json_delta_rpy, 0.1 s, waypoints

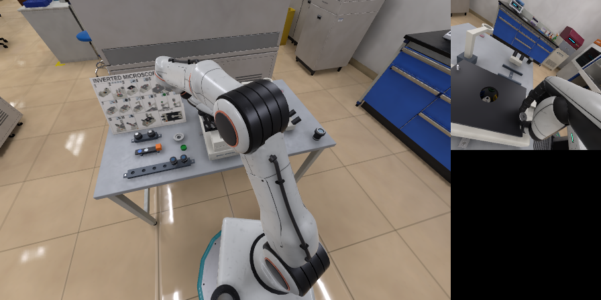R 566 267 889, 0 0 -100, 8 -100 0, 6, tips 13 46 176, 30 83 178, 9 64 98, -14 59 88, -31 58 80. Base. Camera 15 164 1434, 59 5 -80, 9 -100 0

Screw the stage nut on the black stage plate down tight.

{"arm": {"position": {"x": 0.3, "y": 0.0, "z": -0.3}, "rotation": {"roll": -0.4, "pitch": 0.3, "yaw": 0.0}, "grip": 0.00, "thumb": {"thumb_x": 11.5, "thumb_y": 3.8, "thumb_z": -1.9}, "index": {"index_x": -7.3, "index_y": -3.3, "index_z": -2.0}, "middle": {"middle_x": 0.0, "middle_y": -0.1, "middle_z": -0.8}, "ring": {"ring_x": 0.0, "ring_y": 0.0, "ring_z": 0.1}, "little": {"little_x": 0.7, "little_y": 0.1, "little_z": -0.8}}}
